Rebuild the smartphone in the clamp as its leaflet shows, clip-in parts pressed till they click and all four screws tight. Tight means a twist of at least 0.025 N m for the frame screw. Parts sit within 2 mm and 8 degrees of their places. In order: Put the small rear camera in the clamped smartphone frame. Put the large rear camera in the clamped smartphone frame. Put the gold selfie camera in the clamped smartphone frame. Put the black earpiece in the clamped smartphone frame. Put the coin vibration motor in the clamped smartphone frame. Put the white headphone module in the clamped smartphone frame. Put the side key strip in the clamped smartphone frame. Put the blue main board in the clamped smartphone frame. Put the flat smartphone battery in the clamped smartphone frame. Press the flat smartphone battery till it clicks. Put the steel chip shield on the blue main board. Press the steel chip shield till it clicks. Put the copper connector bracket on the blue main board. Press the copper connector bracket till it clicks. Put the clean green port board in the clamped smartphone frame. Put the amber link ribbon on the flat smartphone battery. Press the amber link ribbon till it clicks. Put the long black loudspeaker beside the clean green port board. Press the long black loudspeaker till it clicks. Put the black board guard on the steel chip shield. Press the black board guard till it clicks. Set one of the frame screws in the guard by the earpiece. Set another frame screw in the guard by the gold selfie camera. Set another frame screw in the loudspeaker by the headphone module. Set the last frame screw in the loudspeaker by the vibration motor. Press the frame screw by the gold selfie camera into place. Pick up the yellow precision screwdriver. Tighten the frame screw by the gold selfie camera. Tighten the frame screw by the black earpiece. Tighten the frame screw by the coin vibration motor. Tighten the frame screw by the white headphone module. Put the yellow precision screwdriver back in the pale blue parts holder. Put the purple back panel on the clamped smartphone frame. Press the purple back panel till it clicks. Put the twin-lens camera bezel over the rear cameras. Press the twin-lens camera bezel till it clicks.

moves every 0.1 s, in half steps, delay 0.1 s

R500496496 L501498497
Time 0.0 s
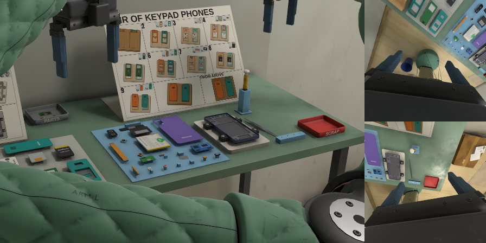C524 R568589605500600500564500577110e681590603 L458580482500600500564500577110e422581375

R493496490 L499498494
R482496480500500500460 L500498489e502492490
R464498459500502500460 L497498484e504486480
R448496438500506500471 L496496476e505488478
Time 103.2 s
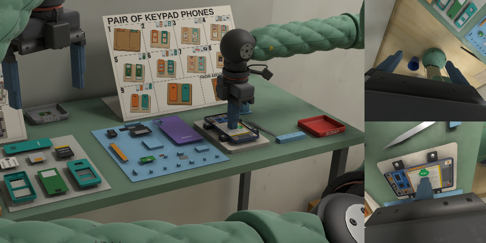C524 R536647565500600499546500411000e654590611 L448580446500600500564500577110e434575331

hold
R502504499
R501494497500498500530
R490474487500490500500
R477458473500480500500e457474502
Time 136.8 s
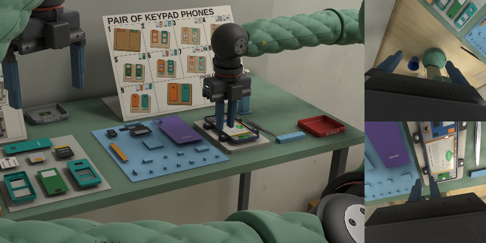C524 R524639549501600500589499545020e630587612 L448580446500600500564500577110e434575331

R401498474e386492490
R402498476e390494486
R400496477e391496481
R402498476e393496476
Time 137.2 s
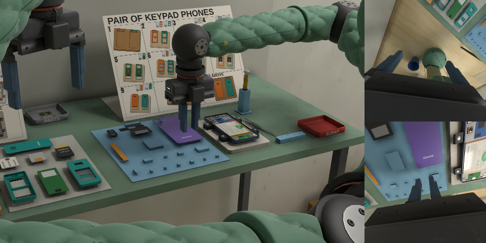C524 R499639543501600500589499545020e606584609 L448580446500600500564500577110e434575331

R402498476e396498472
R402498476e398502469
R402502478e402510467
R409510477e405512464
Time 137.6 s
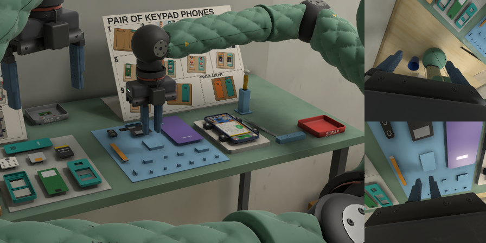C524 R476640538501600500589499545020e584584602 L448580446500600500564500577110e434575331

R431520483
R454526490
R479524498
R496520500
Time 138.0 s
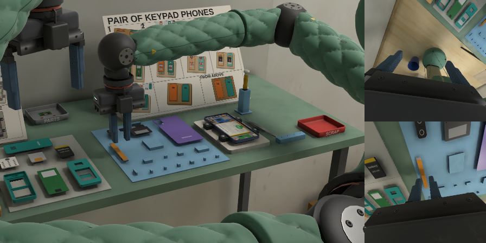C524 R465644535501600500589499545020e574586598 L448580446500600500564500577110e434575332

R504516500
R504510500
hold
hold
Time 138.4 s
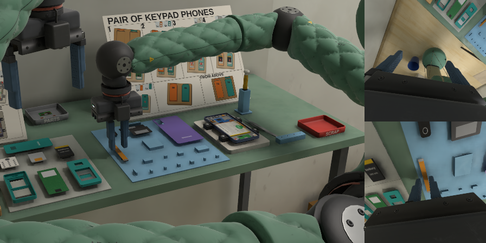C524 R464648535500600500589500545020e574588599 L448580446500600500564500577110e434575331

hold
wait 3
R503496501
R503496503
hold
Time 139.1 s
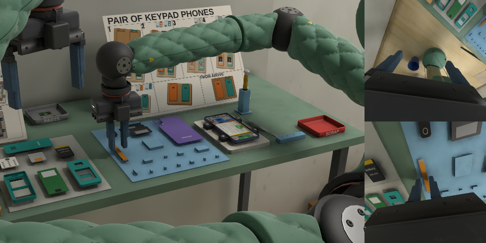C524 R465648536500600500589500545020e574588599 L448580446500600500564500577110e434575331

hold
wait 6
R504488498
R504480498
R505480496
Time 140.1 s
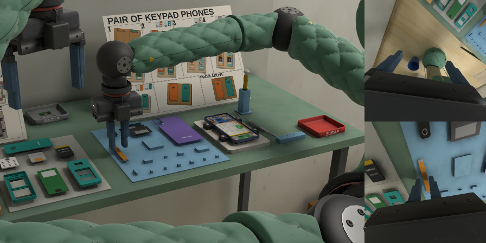C524 R465646535500600500589500545020e574587599 L448580446500600500564500577110e434575331

R507490492
R506502493
R504512498
R503514501
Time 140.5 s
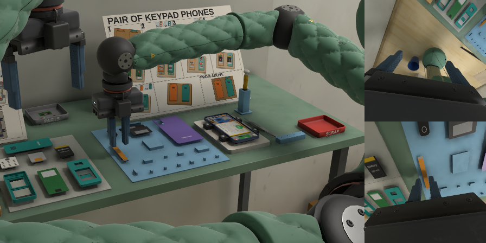C524 R465646534500600500589500545020e574587599 L448580446500600500564500577110e434575331

R503508501
hold
R504498498
hold
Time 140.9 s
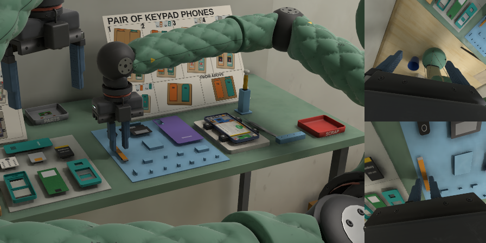C524 R465648534500600500589500545020e574588599 L448580446500600500564500577110e434575331

hold
hold
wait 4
R500500504
R498504510
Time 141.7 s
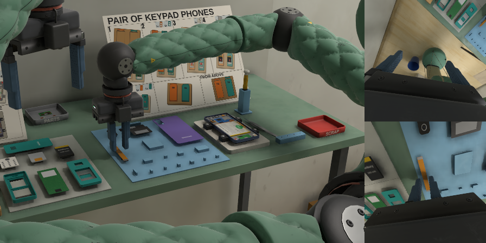C524 R465648535500600500589500545020e574588599 L448580446500600500564500577110e434575331

R499508507
R502508504
R503506501
R503504501
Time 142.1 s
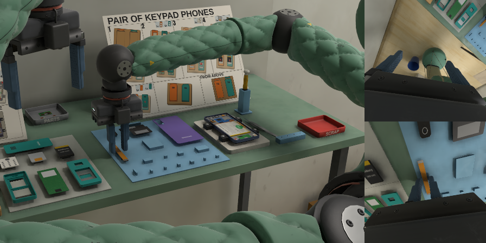C524 R465650536500600500589500545020e574589599 L448580446500600500564500577110e434575331

hold
hold
R504498498500500500490
hold
hold
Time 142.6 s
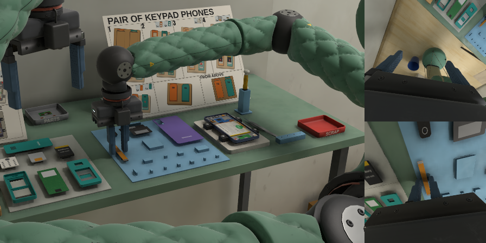C524 R465651536501600500589500545012e574590599 L448580446500600500564500577110e434575331

R503496501500500500497
hold
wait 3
R502488499
R504474500e497490497
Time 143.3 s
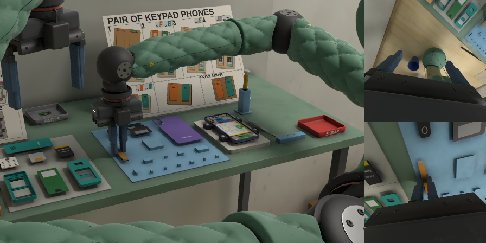C524 R465650536501600500589499545011e574589599 L448580446500600500564500577110e434575331

R513456505e504480498
R527446512e518482505
R556454521e546490519
R582472531e570496528
